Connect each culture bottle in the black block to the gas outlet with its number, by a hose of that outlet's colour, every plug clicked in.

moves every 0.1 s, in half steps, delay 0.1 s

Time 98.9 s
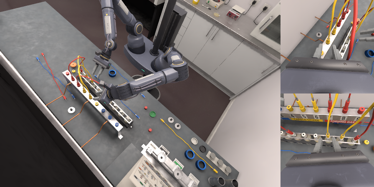C556 R460701405461570440416500554032e470609499 L471688355432570521529500596032e581633376

R542460538 L585474484
R537464536 L587476508
R533470535 L591482540
R532476533 L591488564
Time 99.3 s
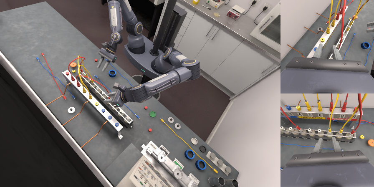C556 R469693413461570440416500554032e478603508 L489682352432570520529500596032e597628377

R529478533 L591492579
R528480532 L588492582
R525482529 L582492577
R521484524 L571494568
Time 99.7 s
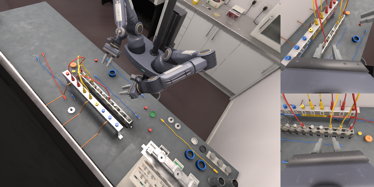C556 R476688420461570440416500554032e485598517 L510680368432570520528500596032e618614393

R516488518 L553496552
R511492512 L533496535
R505496506 L515498517
hold
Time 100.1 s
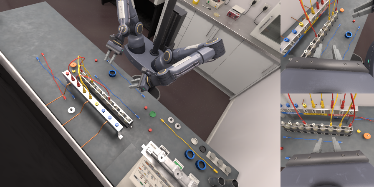C556 R479685423461570440416500554032e487597519 L520679378432570520529500596032e623609402

hold
hold
hold
B500504500
B500511500
